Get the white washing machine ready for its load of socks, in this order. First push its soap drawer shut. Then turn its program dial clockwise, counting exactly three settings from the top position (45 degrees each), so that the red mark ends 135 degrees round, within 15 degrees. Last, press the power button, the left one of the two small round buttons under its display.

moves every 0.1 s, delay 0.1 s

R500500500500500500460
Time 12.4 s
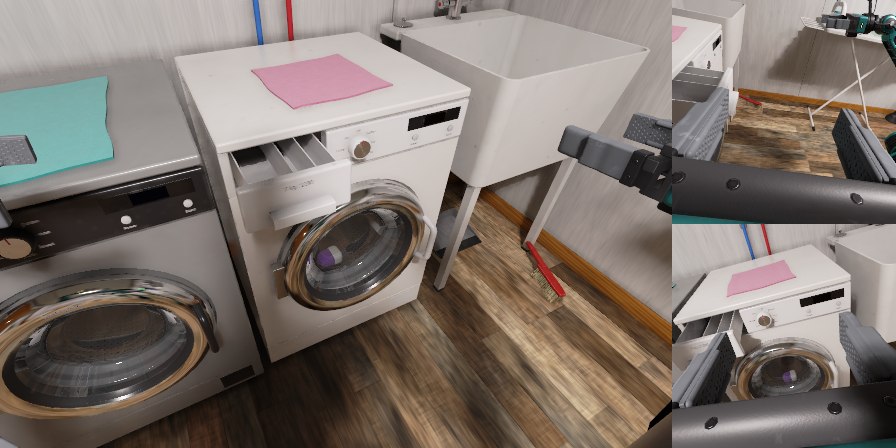C542 R575547340464513593593504535094e595583230 L429546318592513536537499407094e398577238

R496502502500499500460
R490505506501498500460
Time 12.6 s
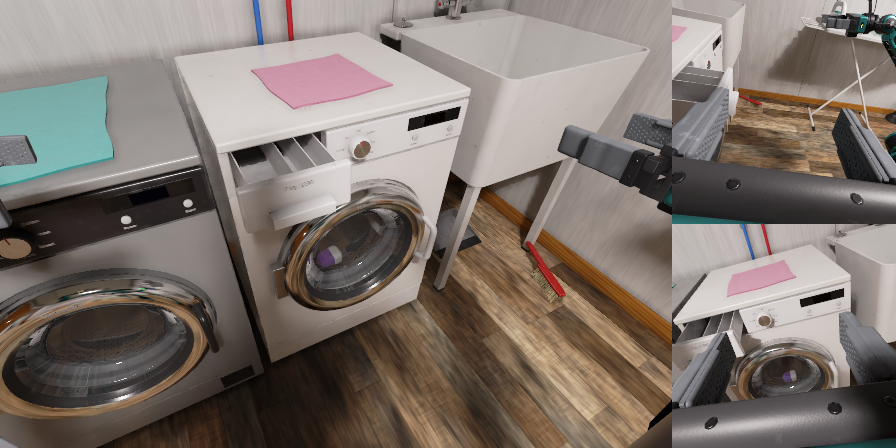C542 R574547340464513592593504536087e595583230 L429546318592513536537499407094e398577238

R479511510502496500460
R466518512502494500460
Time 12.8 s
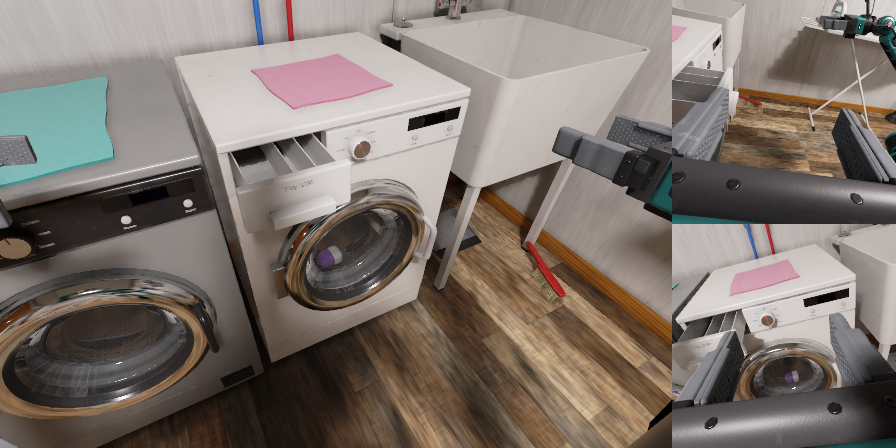C542 R572548342462512592593503538074e595584231 L429546318592513536537499407094e398577238

R458523512503493500460
R454525511503493499460
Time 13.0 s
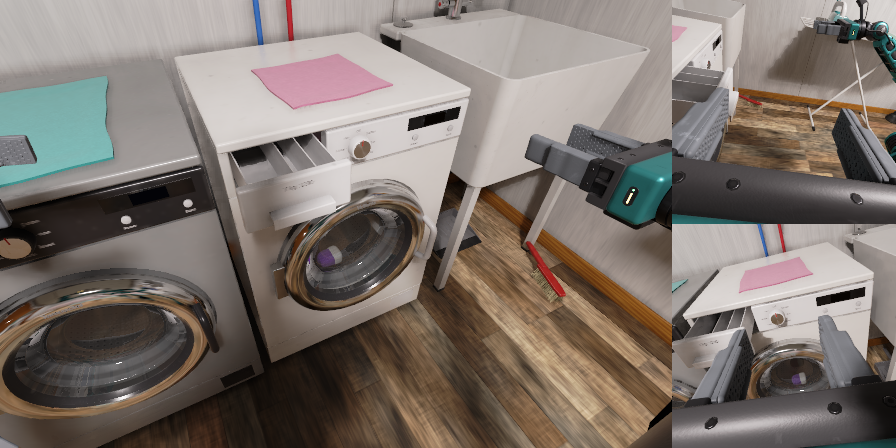C542 R563553345458511590591503542056e593586233 L429546318592513536537499407094e398577238

R452526511503492499460
R452527510502492500460
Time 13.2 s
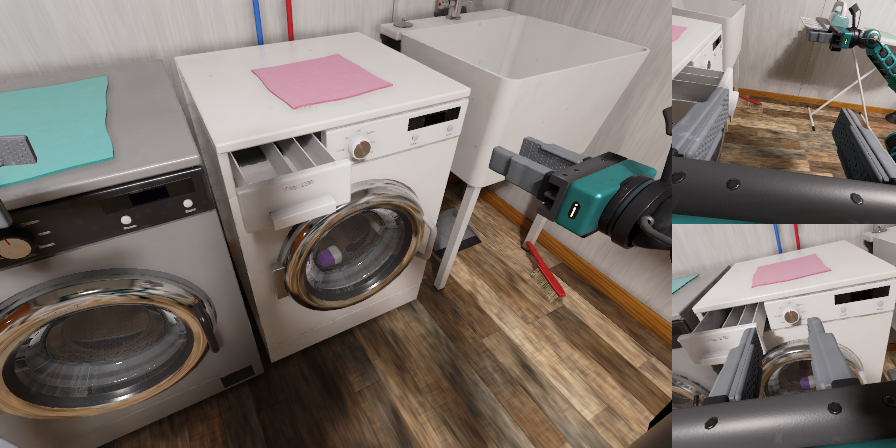C542 R550560348452508587587500549033e588591237 L429546318592514536537499407094e398577238

R452528510502492500467
R452527510502492499500
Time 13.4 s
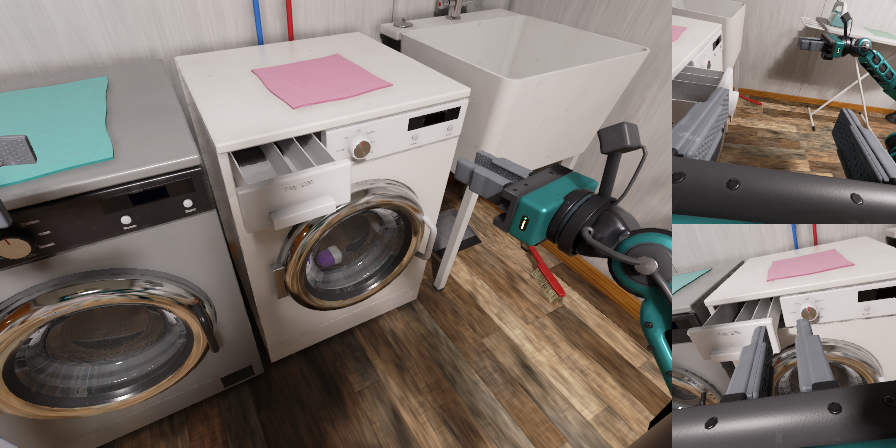C542 R540566351446507584584500554015e584594239 L429546318592514536537499407094e398577238

R452527511502492499500
R452527511501492499500
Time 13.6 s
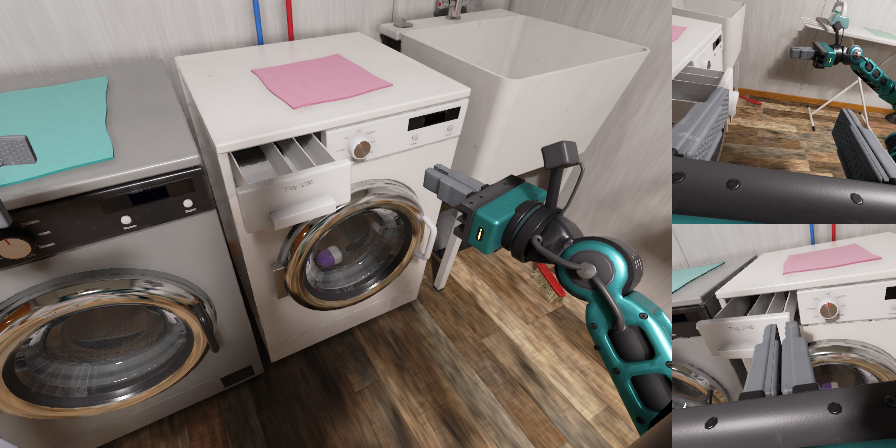C542 R532571353443506582582498557002e582595241 L429546318592514536537499407094e398577238

R453528511501493499500
R453527512501493499500
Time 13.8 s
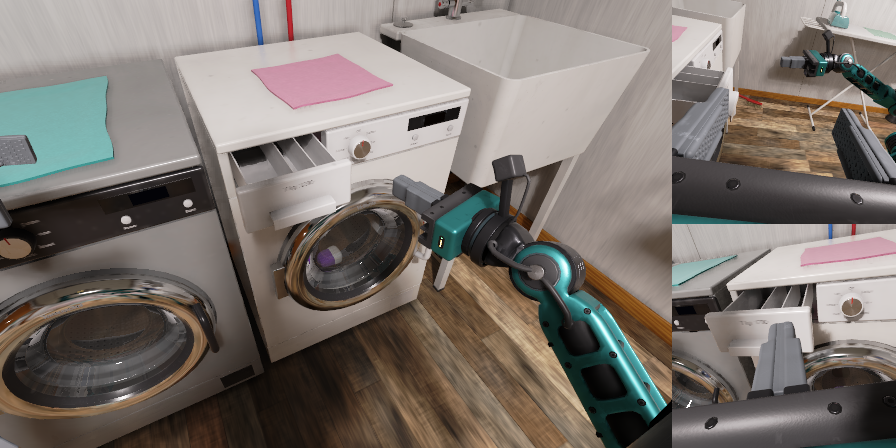C542 R519578356437505578578497563000e577598247 L429546318592514536537499407094e398577238

R453527514501492499500
R453526516500492498500e489504532
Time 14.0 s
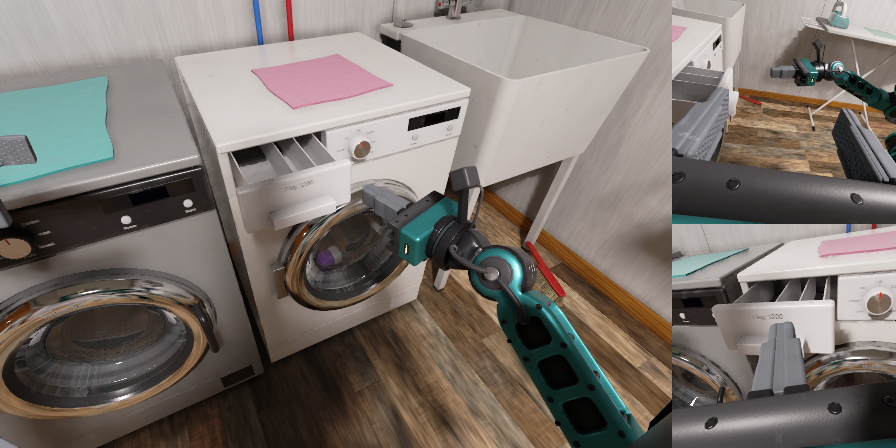C542 R508584359433505574574496567000e574600253 L429546318592513536537499407094e398577238

R455524519500493498500
R456522523500493499500
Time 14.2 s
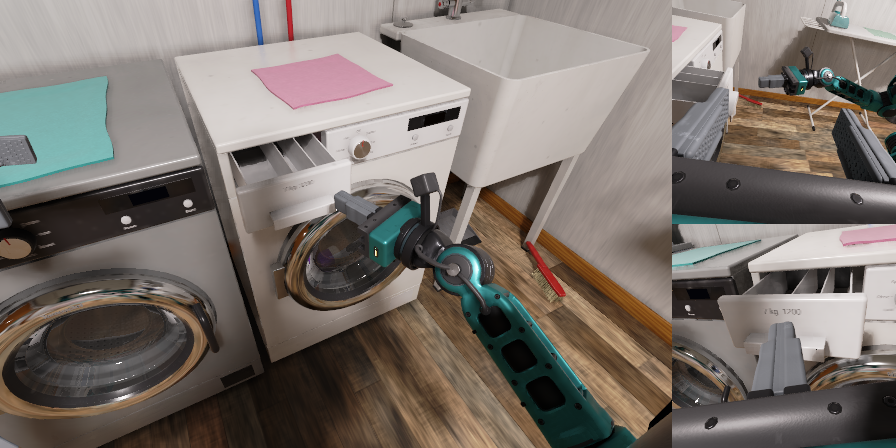C542 R498589363429506570570494571000e571601261 L429546318592513536537500407094e398577238

R463517526500494500500
R473510528500496500500
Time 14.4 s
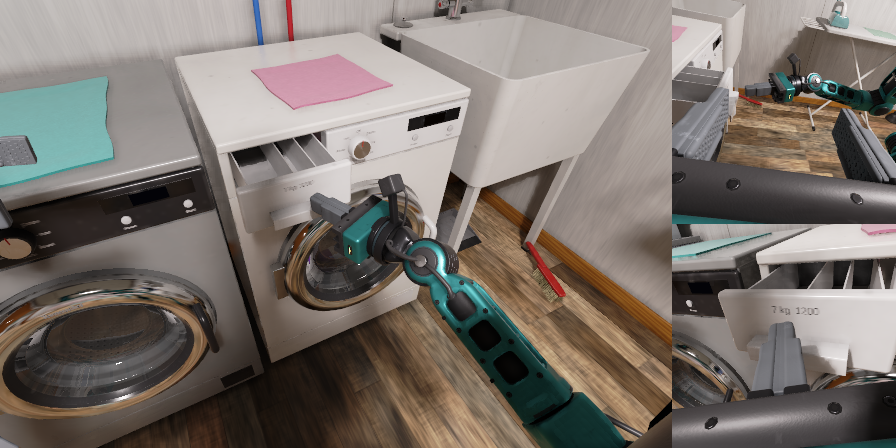C542 R489593369426506567567494574000e568600270 L429546318592514536537499407094e398577238

R481504528
R486501528
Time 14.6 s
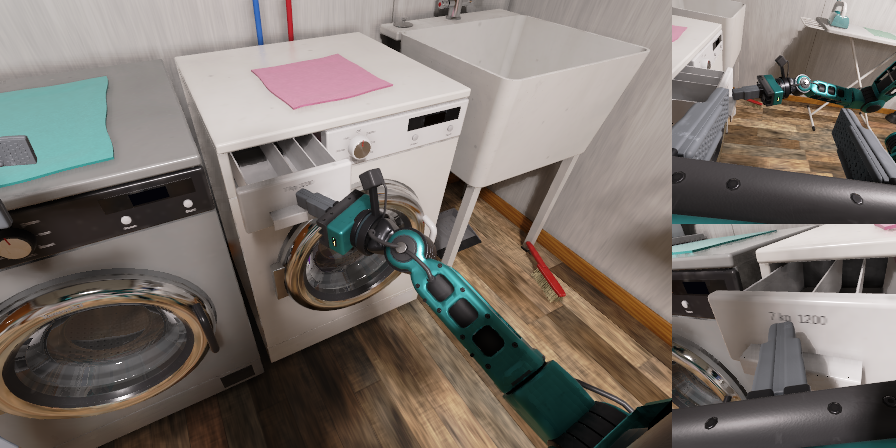C542 R485594374425506566565494576000e567600274 L429546318592513536537499407094e398577238

R487500530
R485500533
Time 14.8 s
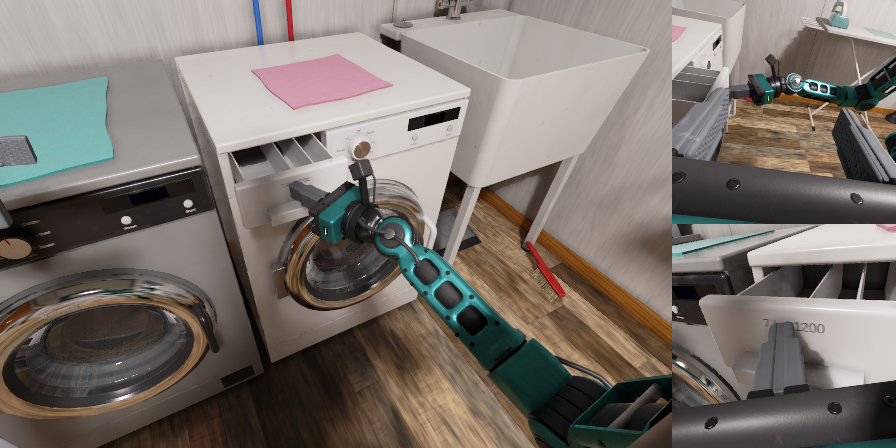C542 R481594381425506565565494576000e562598284 L429546318592513536537500407094e398577238

R484500536500500499500
R483501536
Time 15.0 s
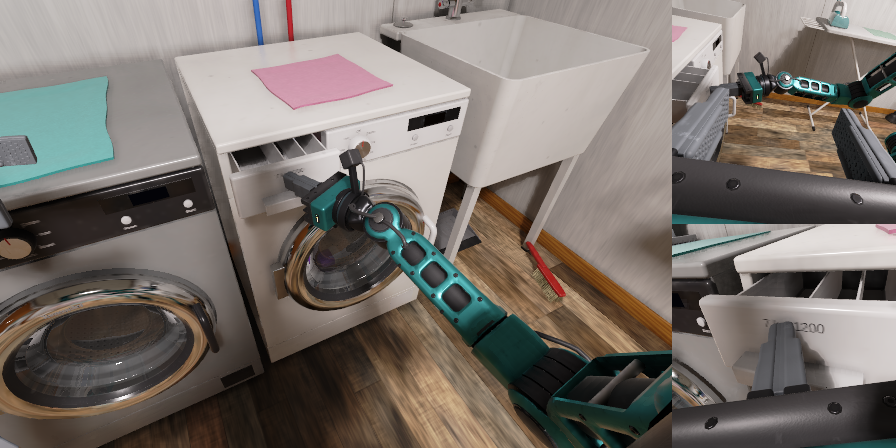C542 R478594389425506565565494576000e558595291 L429546318592513536537500407094e398577238

R486501531
R490501522
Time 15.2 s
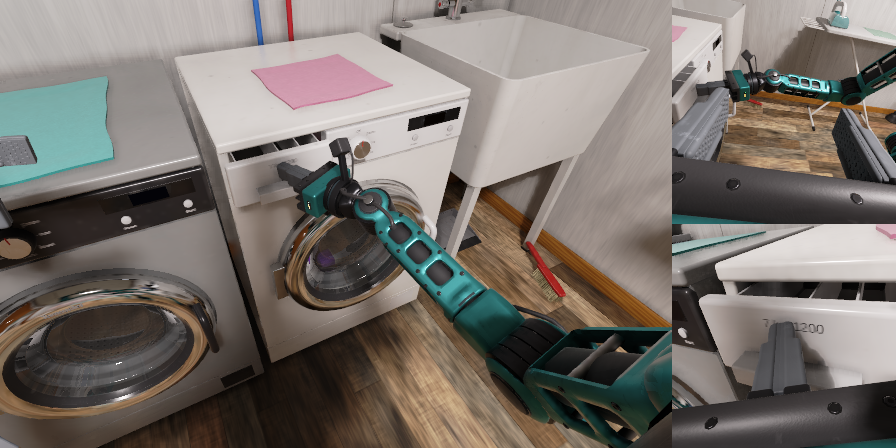C542 R475594395424506565565494576000e556593295 L429546318592513536537499407094e398577238

R494500513
hold
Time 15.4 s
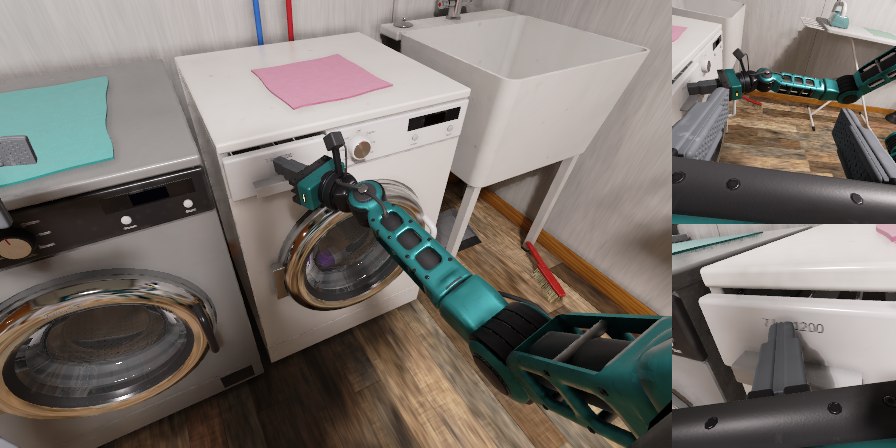C542 R473594399424506565565494576000e551591298 L429546318592513536537499407094e398577238

hold
hold
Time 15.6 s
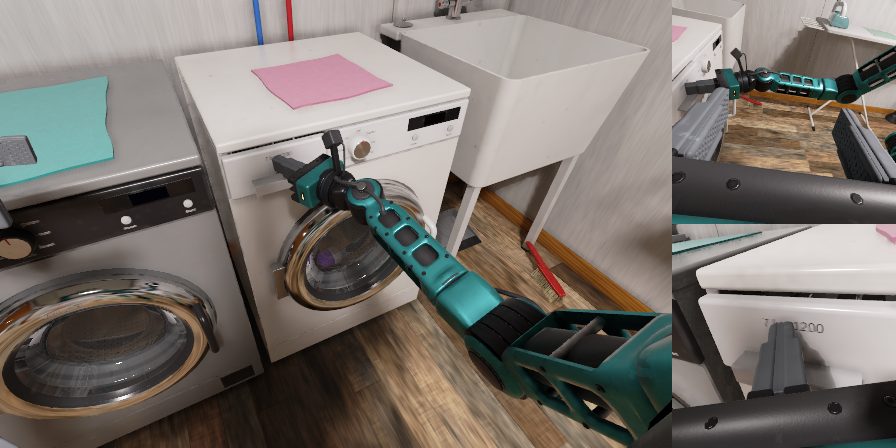C542 R473594400425506565565494576000e550590299 L429546318592513536537499407094e398577238

R500500502
R499500504
R498500505
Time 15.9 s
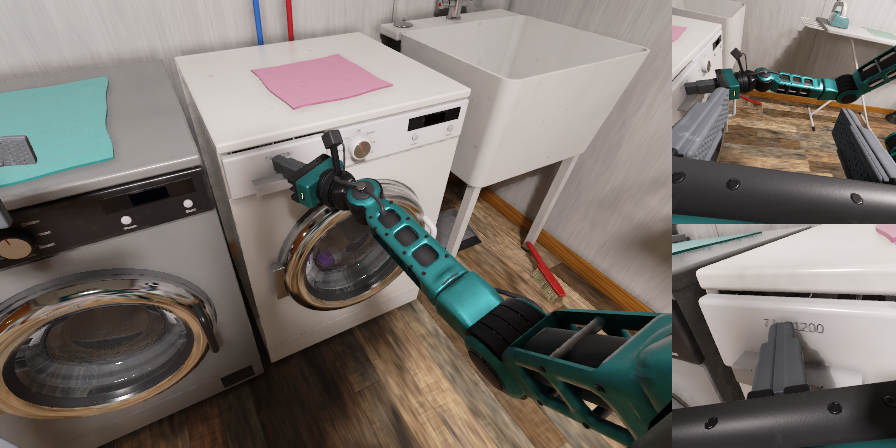C542 R473594400425506565565494576000e550590300 L429546318592513536537499407094e398577238

R498500505
R498500505
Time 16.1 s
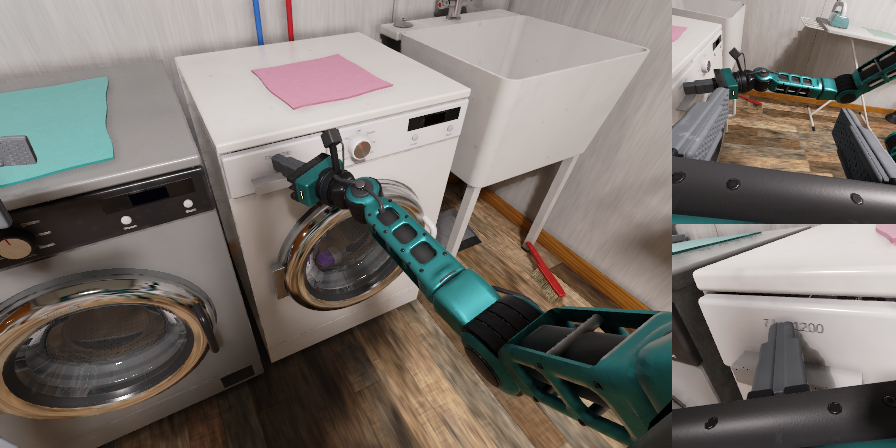C542 R472594401425506565565494576000e549589301 L429546318592513536537499407094e398577238

R497500505
R497500505
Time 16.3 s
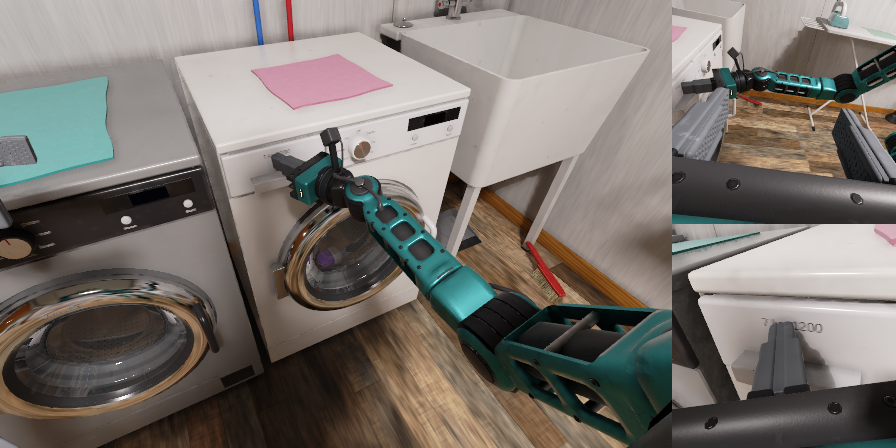C542 R472594402425506565565494576000e548589301 L429546318592513536537499407094e398577238

R497501505
R500500500
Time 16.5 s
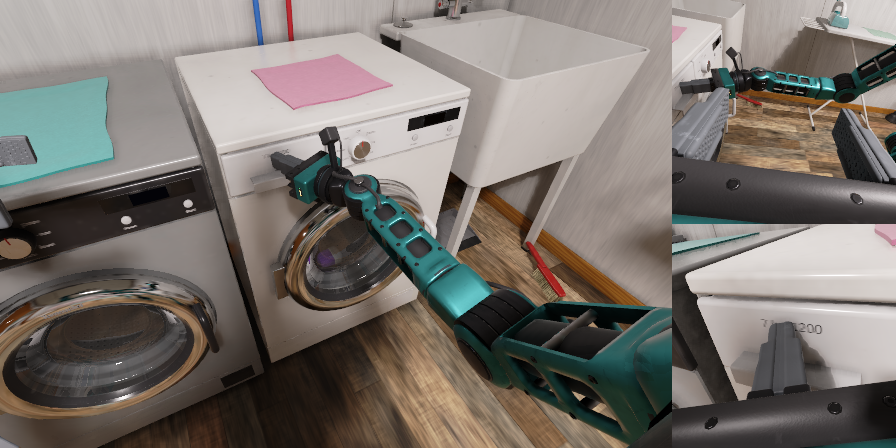C542 R472594403425506565565494576000e547589302 L429546318592513536537500407094e398577239

hold
hold
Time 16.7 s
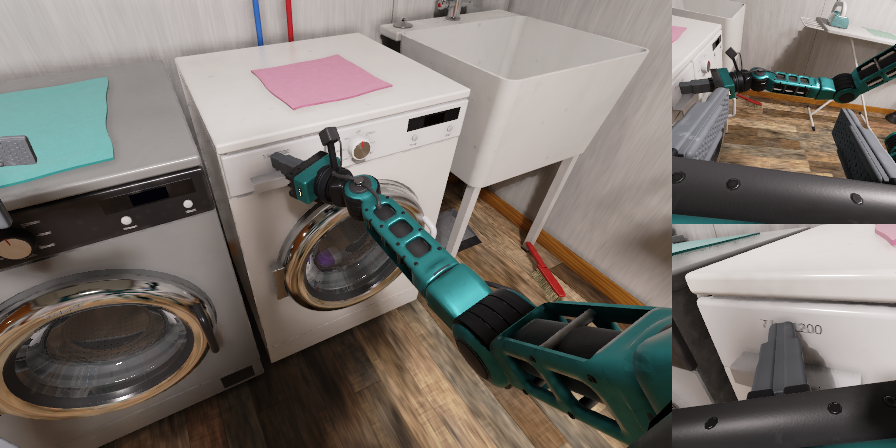C542 R472594403425506565565494576000e547589301 L429546318592513536537500407094e398577238

hold
hold
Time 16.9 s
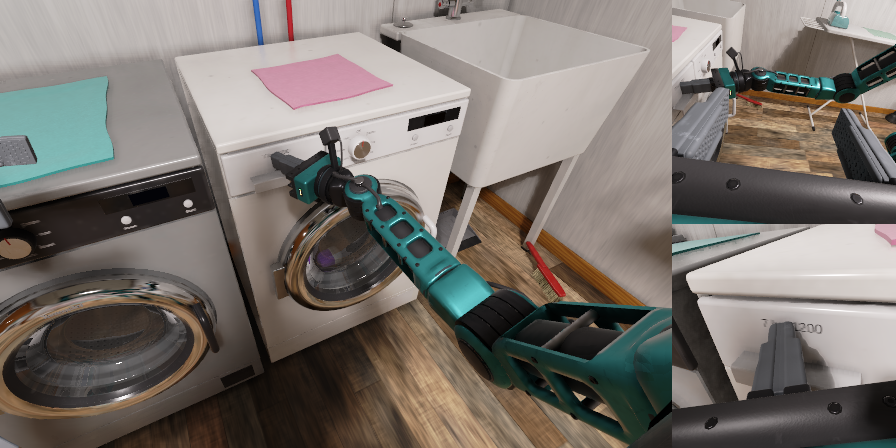C542 R472594403425506565565494576000e548589301 L429546318592513536537499407094e398577238

hold
R503501495500501500540
R508501489499503501540
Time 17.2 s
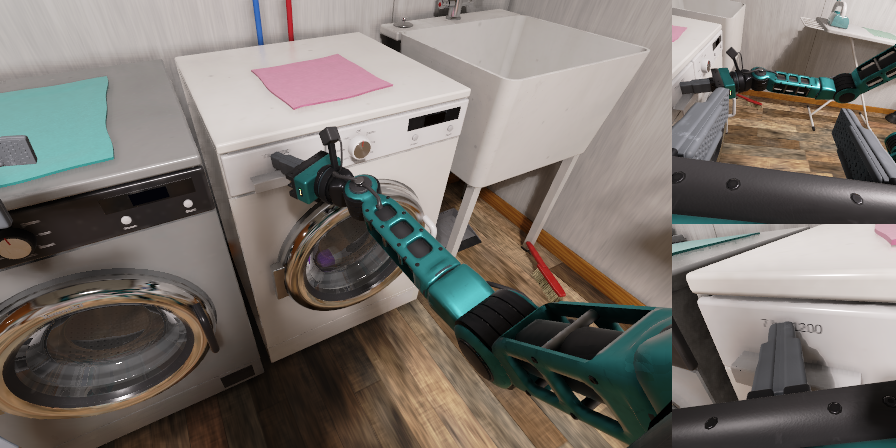C542 R472594402425506566566494575000e549589301 L429546318592513536537499407094e398577238

R518502484499506502540
R529502484500508502540
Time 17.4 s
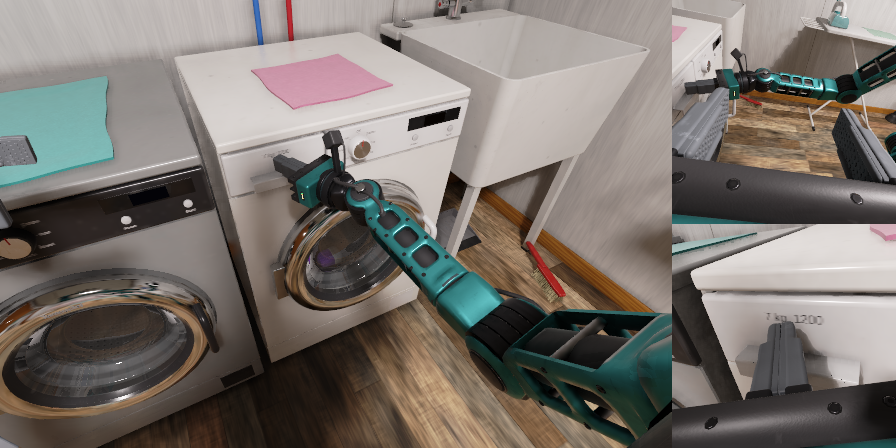C542 R475594399427506568568495573004e551590299 L429546318592513536537499407094e398577238

R538504495500508502540
R545505511500509502540
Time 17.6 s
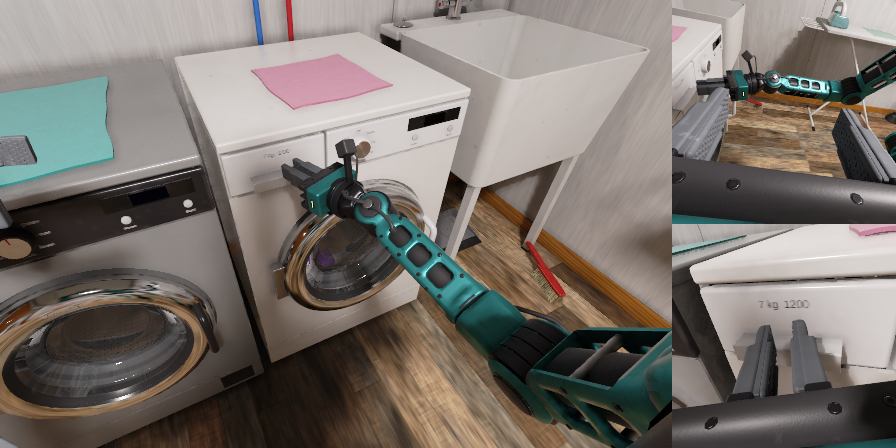C542 R482595396431505572572496569022e556593294 L429546318592513536537499407094e398577238

R547505521500511502540
R547506524500511503540e504501498
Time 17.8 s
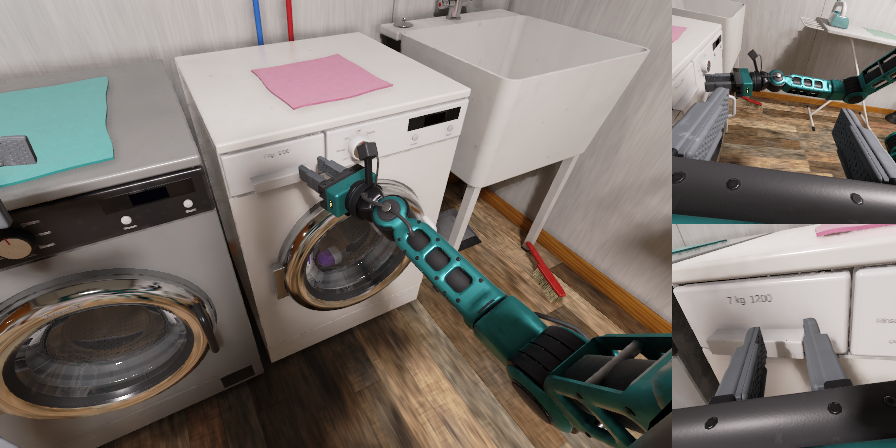C542 R495596401439504579579498562044e563593292 L429546318592513536537499407094e398577238

R547507526501511503540
R545508525501510503535
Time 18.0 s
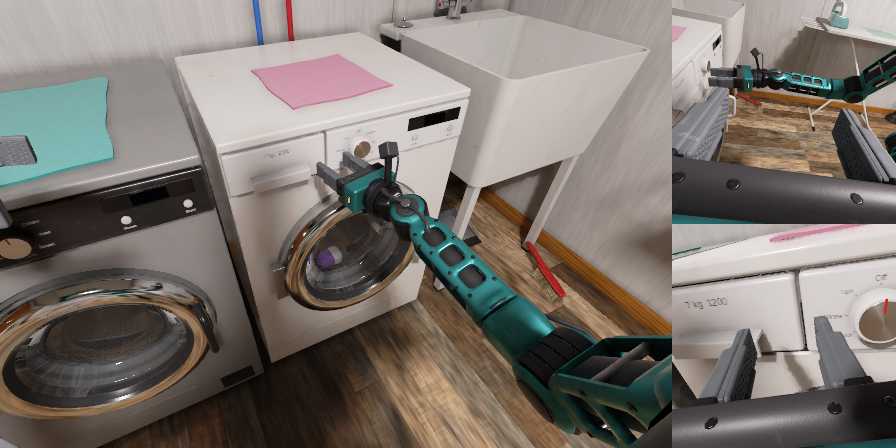C542 R505598406445502584584499555062e561594291 L429546318592513536537499407094e398577238

R538506525500509502500
R528505524500508502500
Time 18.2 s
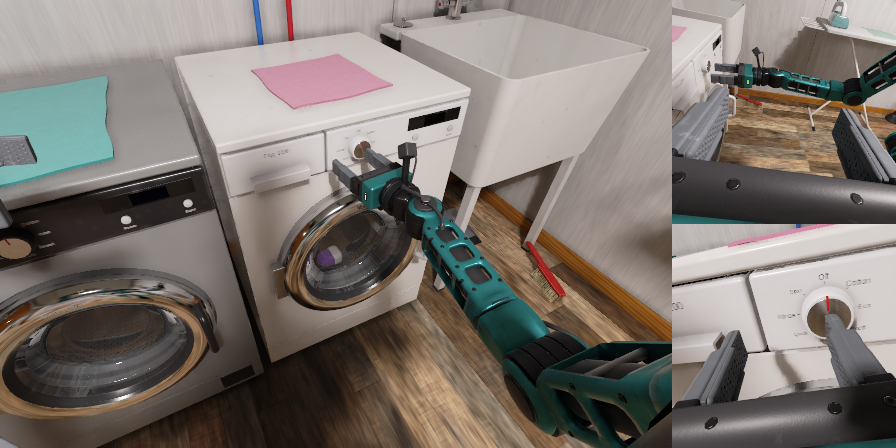C542 R514599412451501587587501549080e558594292 L429546318592513536537499407094e398577238

R514502520500506501500
R502502515500504501500
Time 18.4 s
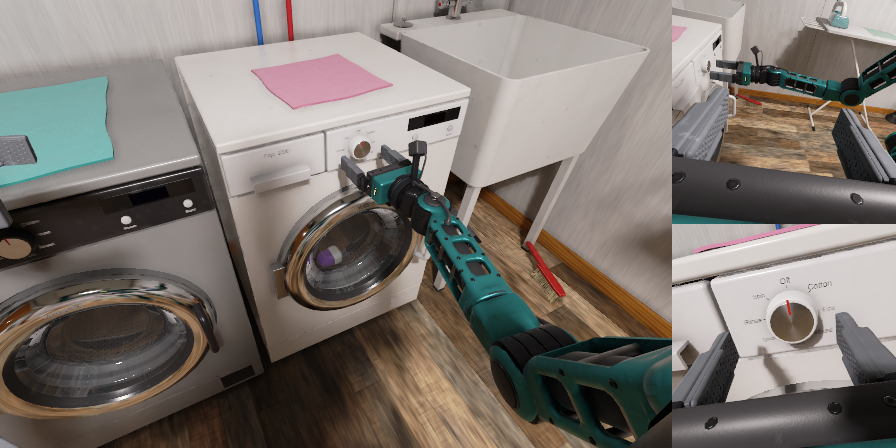C542 R518600416455500589589502545088e555593295 L429546318592513536537499407094e398577238

R499500509
R498500502500501500500
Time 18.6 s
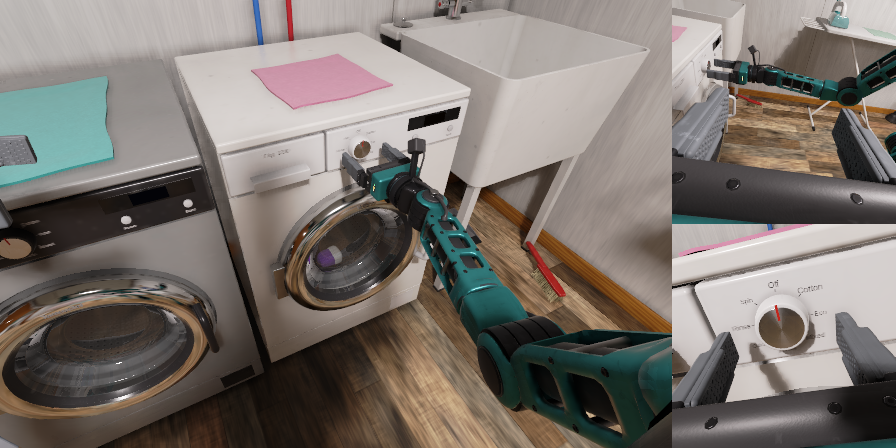C542 R517600418456500590590502544088e552592296 L429546318592513536537499407094e398577238

R500500500
hold
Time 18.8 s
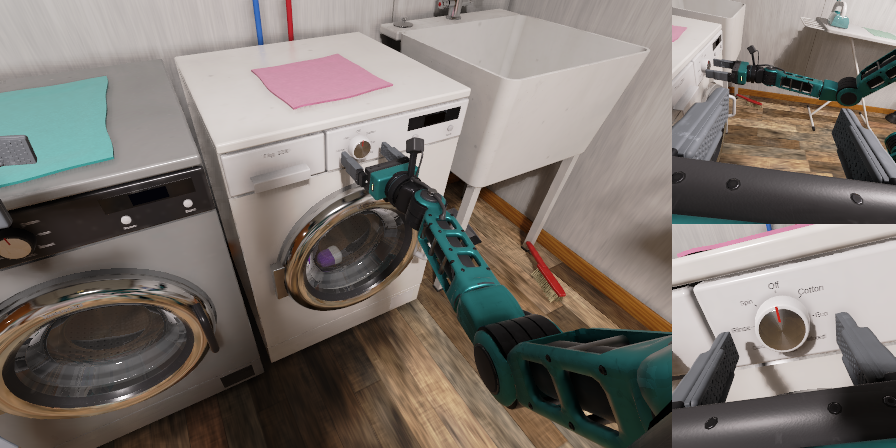C542 R517600418457500590590502543088e552592296 L429546318592513536537500407094e398577238

hold
R497499506500500500460
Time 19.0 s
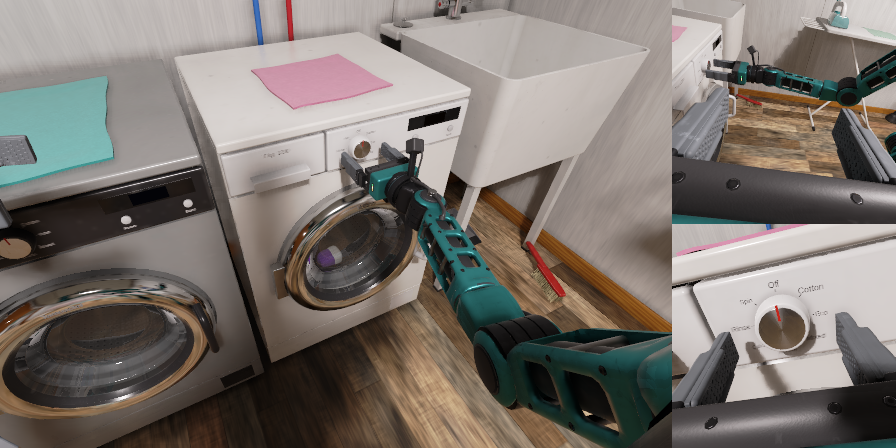C542 R517600418457500590590502543088e552592296 L429546318592513536537499407094e398577238

R493499511500500500460
R493499510500500500460
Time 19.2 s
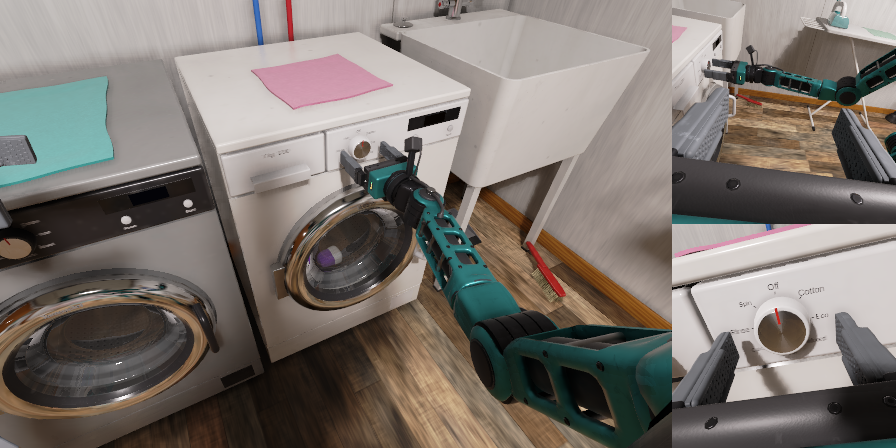C542 R517600420457500590590502543083e551592297 L429546318592513536537499407094e398577238

R495499507500500500463
hold
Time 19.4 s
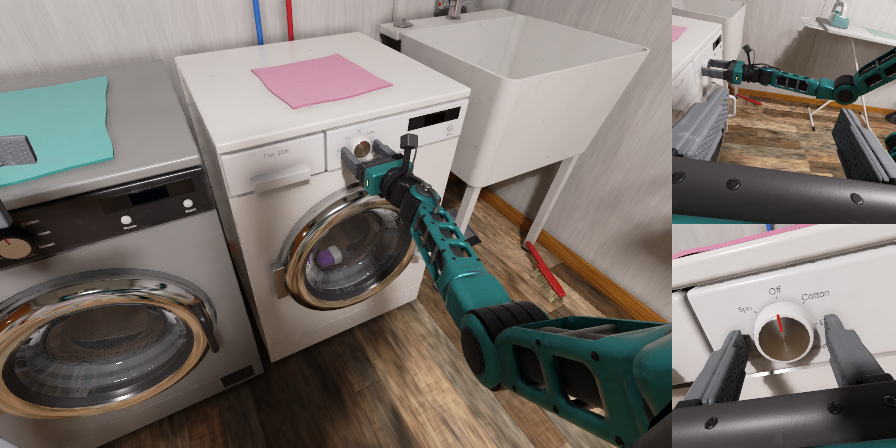C542 R515600422457500590590502543065e549590300 L429546318592513536537499407094e398577238

R500500501499500501500
R500500500495500508500
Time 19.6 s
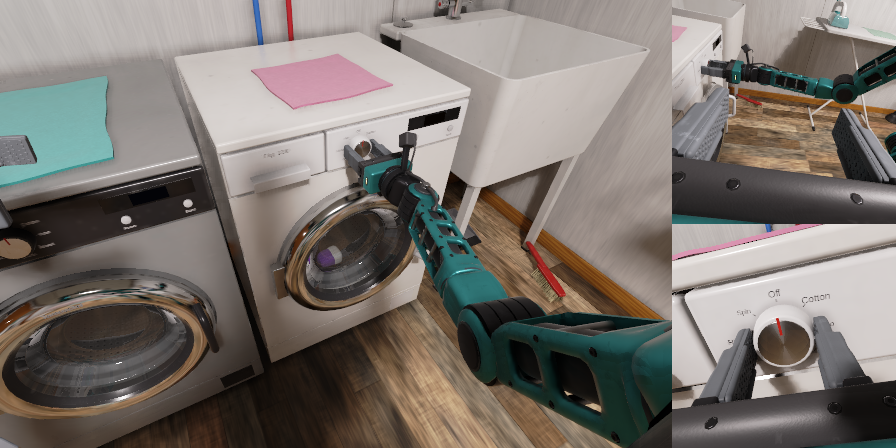C542 R515600423457500590590502543051e548589301 L429546318592513536537499407094e398577238

R499500500491500518500
R500500500485500530500
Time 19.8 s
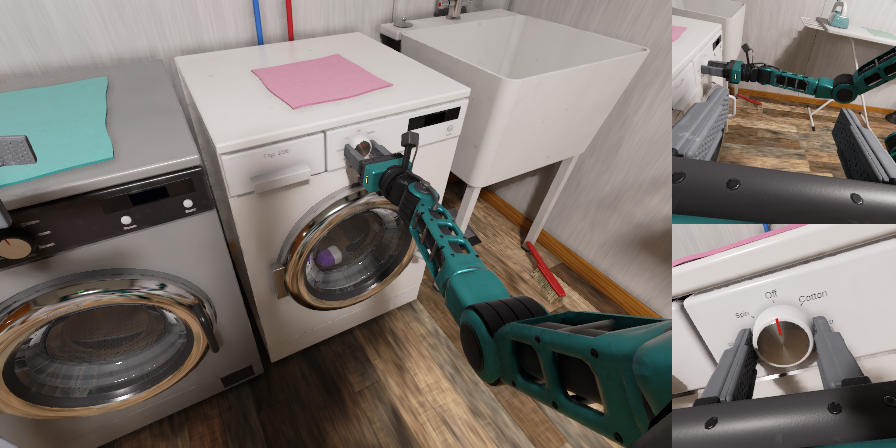C542 R515600423457500590589517543051e549589301 L429546318592513536537499407094e398577238

R500500500480500540500
R500501500477500546500
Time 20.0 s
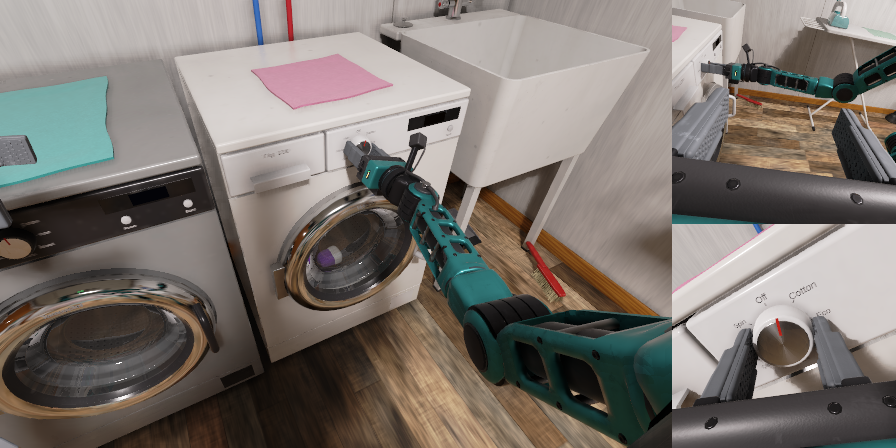C542 R515599423457500590583540540051e549589301 L429546318592513536537499407094e398577238

R500501500476500548500
R501501500476500548500
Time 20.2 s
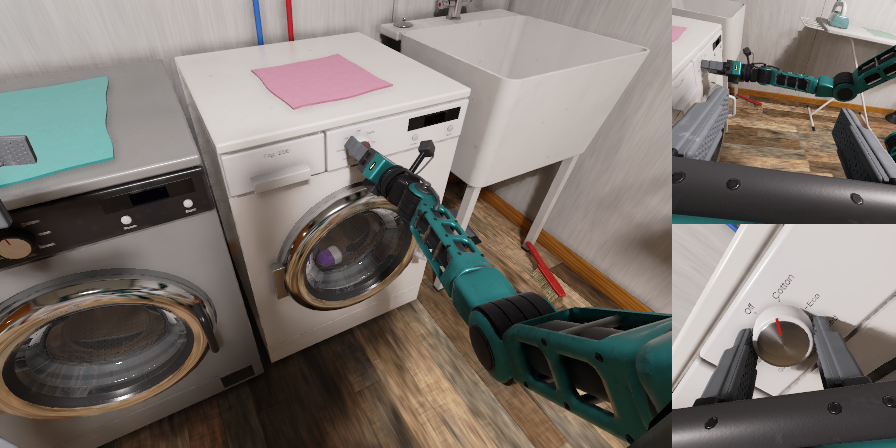C542 R515599423457500590555580526051e552589302 L429546318592513536537500407094e398577238

R501501501476500547500
R501502501476500547500
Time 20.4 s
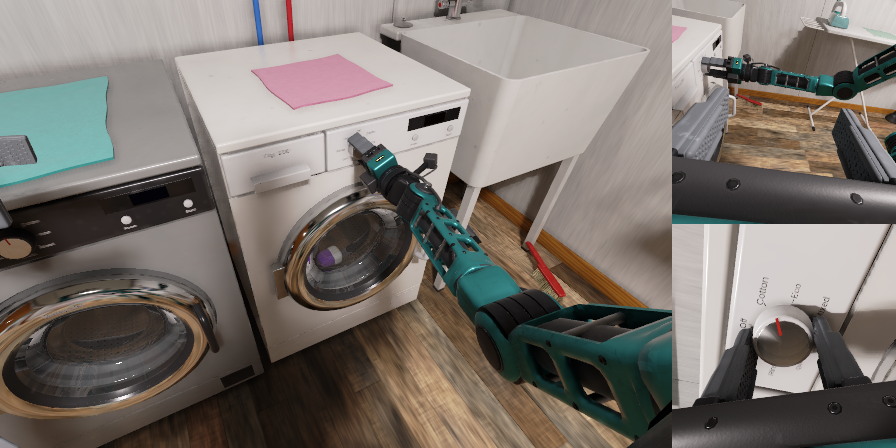C542 R515599423456500590522597511051e554588302 L429546318592513536537500407094e398577239

R502502501476500547500
R502503501477500544500
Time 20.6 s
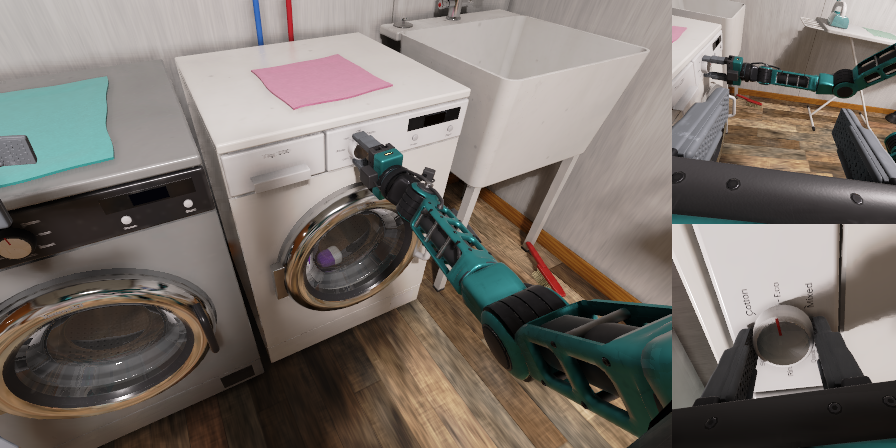C542 R515599423456499590486599494051e556588303 L429546318592513536537500407094e398577239

R502503501479500541500
R501504501481500535500
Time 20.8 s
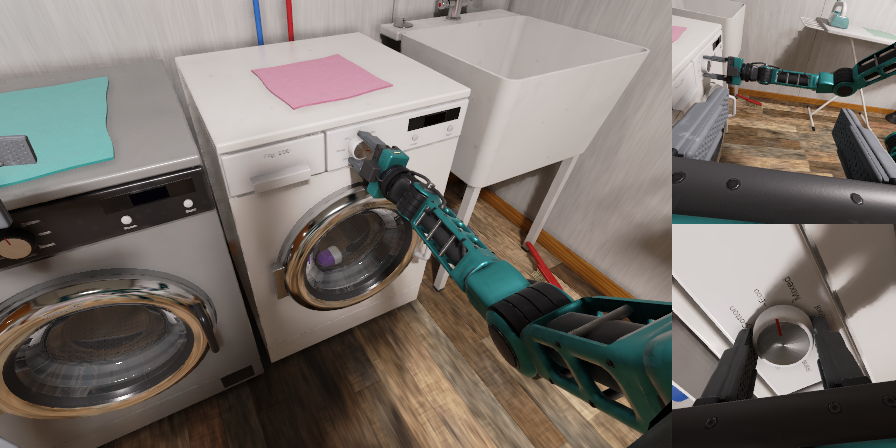C542 R515599423456499590455587479051e557587303 L429546318592513536537500407094e398577239

R501504501485500527500
R501504501490500515500
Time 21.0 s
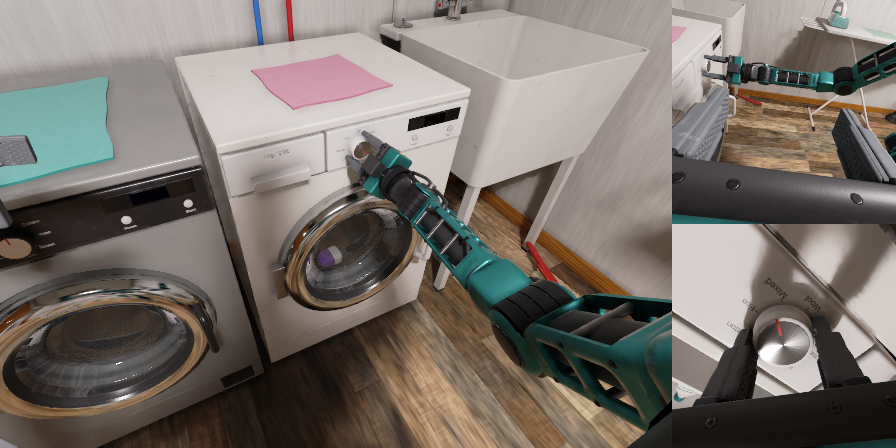C542 R515599423456499590437572471051e558587304 L429546318592513536537500407094e398577239

hold
R501505501498500500500
